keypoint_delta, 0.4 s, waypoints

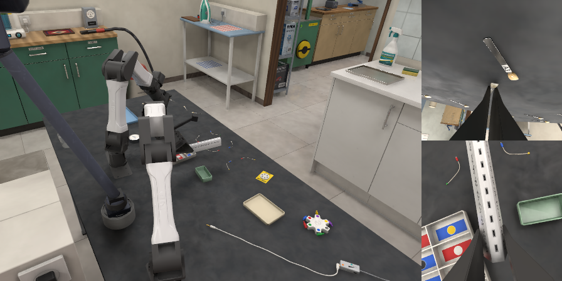R -63 639 962, 47 85 23, 42 1 -91, 27. L -225 714 1370, 25 78 57, -92 0 40, 5. Camera 727, 2 53 85, 100 -3 0

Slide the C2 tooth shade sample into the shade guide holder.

R500500500502500496498500505 L500501501506498500497498504
